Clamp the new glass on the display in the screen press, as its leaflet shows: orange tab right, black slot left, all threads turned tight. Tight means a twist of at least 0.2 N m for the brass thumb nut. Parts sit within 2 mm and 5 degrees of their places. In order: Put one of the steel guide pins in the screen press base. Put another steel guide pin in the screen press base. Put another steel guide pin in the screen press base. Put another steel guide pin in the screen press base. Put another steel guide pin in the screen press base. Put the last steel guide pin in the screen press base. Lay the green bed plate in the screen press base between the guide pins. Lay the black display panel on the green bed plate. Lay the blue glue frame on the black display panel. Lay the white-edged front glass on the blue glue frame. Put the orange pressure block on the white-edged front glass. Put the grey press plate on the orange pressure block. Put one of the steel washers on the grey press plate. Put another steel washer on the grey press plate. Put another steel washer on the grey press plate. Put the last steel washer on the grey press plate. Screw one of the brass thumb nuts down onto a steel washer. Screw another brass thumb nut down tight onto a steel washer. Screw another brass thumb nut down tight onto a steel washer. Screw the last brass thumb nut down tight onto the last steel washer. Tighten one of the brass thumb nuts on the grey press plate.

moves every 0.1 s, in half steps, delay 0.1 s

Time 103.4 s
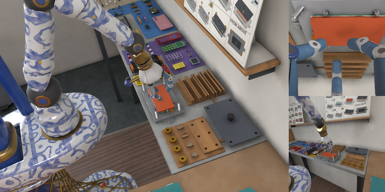C542 R483687464524597506524488596039t500473646i524514647m476514646e414567443

R600488443
R598490444500500497500
R598490444
R600492443
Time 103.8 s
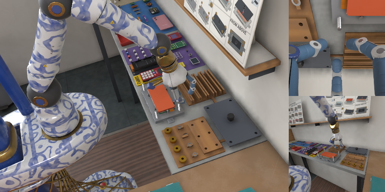C542 R504684452524597506524488596036t500474646i522513647m477513646e425572438

R598500441
R597510443
R593518442
R587522445
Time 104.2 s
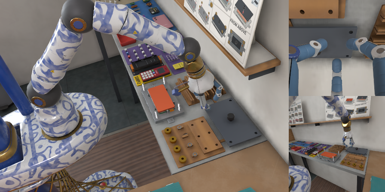C542 R525685440524597506524488596037t500474646i522513647m477513646e438581432

R568520457
R544516470
R521508487
hold
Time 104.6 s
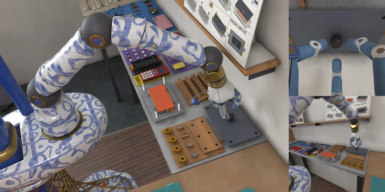C542 R538689431524597506524488596037t500473646i522513647m477513646e449592427

R501498501500500497500
hold
R500502500
R504516501
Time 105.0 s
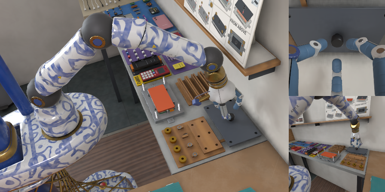C542 R538689431526596506524487596037t500474646i522513647m477513646e449592427

R510530504
R512534505
R509530503
R504522501
